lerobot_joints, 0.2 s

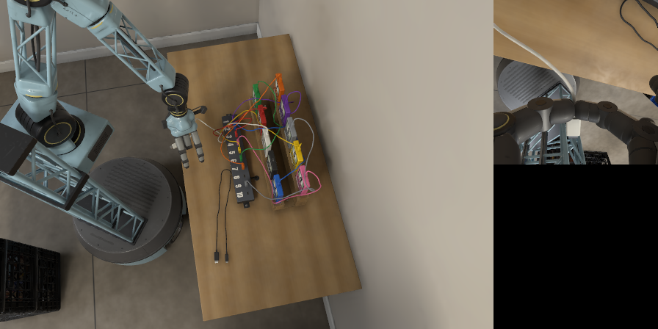R joints 22 22 -40 136 5 31 65, 235 -375 172, -21 -3 -98, -62 -77 16, 0, tips 0 -13 158, 30 95 176, 0 7 161, -30 95 176. Torso joints 514. Base. Camera -185 -818 1420, 32 14 -94, 39 -92 0
{"j1.pos": 21.8, "j2.pos": 22.1, "j3.pos": -40.2, "j4.pos": 136.2, "j5.pos": 5.5, "j6.pos": 31.0, "j7.pos": 64.5, "grip.pos": 0, "thumb_x.pos": 0.0, "thumb_y.pos": -12.8, "thumb_z.pos": 158.2, "index_x.pos": 30.3, "index_y.pos": 94.9, "index_z.pos": 175.9, "middle_x.pos": 0.0, "middle_y.pos": 7.0, "middle_z.pos": 160.7, "ring_x.pos": -30.3, "ring_y.pos": 95.0, "ring_z.pos": 175.9, "t1.pos": 514.0, "forward.pos": 0.0, "left.pos": 0.0, "turn_left.pos": 0.0}

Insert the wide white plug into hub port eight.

{"j1.pos": 26.5, "j2.pos": 25.6, "j3.pos": -42.4, "j4.pos": 132.2, "j5.pos": 12.5, "j6.pos": 36.0, "j7.pos": 70.7, "grip.pos": 0, "thumb_x.pos": 0.0, "thumb_y.pos": -7.0, "thumb_z.pos": 155.1, "index_x.pos": 30.3, "index_y.pos": 95.1, "index_z.pos": 175.4, "middle_x.pos": 0.0, "middle_y.pos": -3.0, "middle_z.pos": 154.7, "ring_x.pos": -30.3, "ring_y.pos": 95.4, "ring_z.pos": 175.5, "t1.pos": 513.9, "forward.pos": 0.3, "left.pos": 0.0, "turn_left.pos": 0.0}
